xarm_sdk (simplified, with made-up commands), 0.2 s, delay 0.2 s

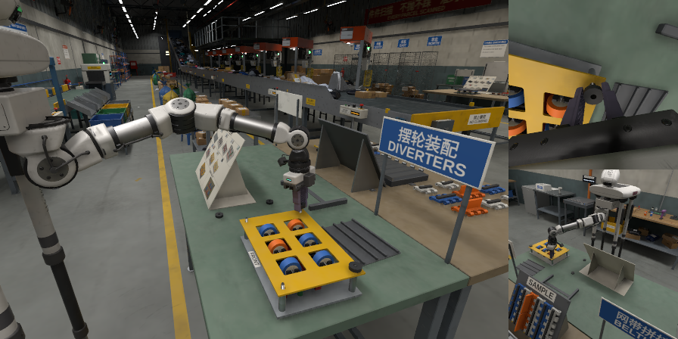R 912 -49 97, 6 -7 -100, 87 50 2, 27. Base. Camera 534 -775 534, 27 89 -36, 96 -29 -1
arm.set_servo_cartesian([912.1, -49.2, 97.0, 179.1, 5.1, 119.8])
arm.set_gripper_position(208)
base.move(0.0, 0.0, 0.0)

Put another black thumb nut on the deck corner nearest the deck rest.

arm.set_servo_cartesian([912.0, -49.2, 94.3, 179.1, 5.1, 119.8])
arm.set_gripper_position(3)
base.move(0.1, 0.1, 0.0)
